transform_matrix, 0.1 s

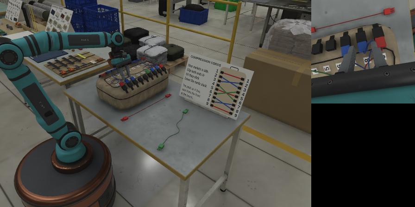R 467 31 207, 14 -32 -94, -94 -35 -2, 34. Camera 107 -1217 884, 34 76 -56, 91 -41 0
matrix: 0.325 -0.935 0.138 0.467 -0.879 -0.353 -0.321 0.031 0.348 -0.017 -0.937 0.207; gripper: 0.034

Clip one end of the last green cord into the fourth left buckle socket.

matrix: 0.112 -0.988 0.110 0.470 -0.955 -0.138 -0.264 -0.031 0.276 -0.075 -0.958 0.210
